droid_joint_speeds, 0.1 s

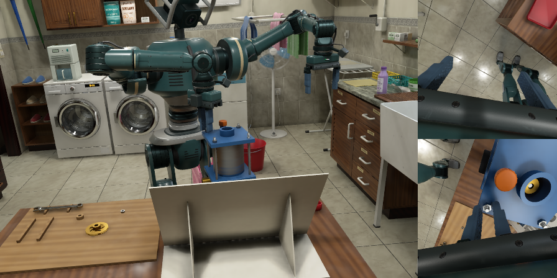R joints 107 27 -100 104 -76 84 144, 420 -66 1108, 1 0 -100, 93 37 0, 19. L joints -18 116 22 105 114 -85 23, 395 406 1168, 0 0 -100, 0 -100 0, 110. Torso joints 487. Base. Camera 1488 -484 1463, -88 35 -33, 39 92 -6

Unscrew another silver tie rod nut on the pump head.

[-0.08, 0.02, 0.09, 0.00, -0.05, 0.06, -1.05, 1.00, 0.00, 0.00, 0.00, 0.00, 0.00, 0.00, 0.00, 0.00, 0.000, 0.000, 0.000, 0.00]
